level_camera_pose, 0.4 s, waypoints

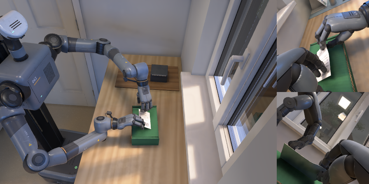R 17 965 638, 79 62 2, 61 -79 3, 0, tips 17 41 123, 24 53 124, 6 54 124, -13 49 121. L 16 947 754, -12 99 8, -40 -12 91, 42, tips 17 -18 123, 26 -76 125, 6 -76 124, -15 -77 121. Base. Camera 1896, 0 74 67, 100 0 0
R504741410579562502561421503000t500500500i500500500m500500500r500500500 L504737439488599508460488591042t500500500i500500500m500500500r500500500 B500500500

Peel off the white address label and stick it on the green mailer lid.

R504741410579561502561421503000t503512495i499490496m500496497 L505744436489599508460488591042r499499500
